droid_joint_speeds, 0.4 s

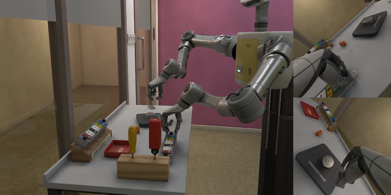R joints 65 88 -100 133 20 -49 82, 534 -350 933, 3 -14 -99, 98 18 0, 8, tips 17 33 122, 19 68 124, 7 47 80, -11 43 71. L joints 48 44 -77 124 21 -68 65, 529 47 861, 0 0 -100, -85 52 0, 26, tips 15 -29 134, 26 -72 136, 7 -71 135, -11 -43 72. Torso joints 757. Base. Camera 879 1396 1325, -16 -96 -21, -99 17 -2

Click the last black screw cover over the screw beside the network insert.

[0.00, 0.00, 0.00, 0.00, 0.00, 0.00, 0.00, 0.92, 0.000, 0.000, 0.000, 0.000, 0.000, 0.000, 0.000, 0.000, 0.000, 0.000, 0.000, 0.000, 0.19, 0.10, 0.07, 0.32, 0.21, -0.24, 0.10, 0.62, -0.002, 0.015, 0.000, 0.000, -0.015, 0.000, 0.000, -0.018, 0.000, 0.000, 0.000, 0.000, 0.000, 0.000, 0.000, 0.000]
